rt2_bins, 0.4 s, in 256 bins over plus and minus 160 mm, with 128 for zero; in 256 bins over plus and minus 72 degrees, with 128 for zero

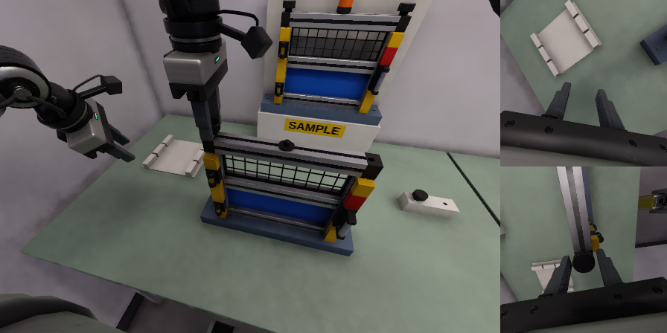R 381 162 293, 0 0 -100, -100 -10 0, 40. L 377 390 195, 42 0 -91, -67 -68 -31, 41. Base. Head 15 45. Camera 119 21 480, 68 18 -71, 26 -97 0

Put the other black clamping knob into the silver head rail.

0 132 108 158 128 126 126 161 128 128 128 128 128 128 160 128 128 128 128 128
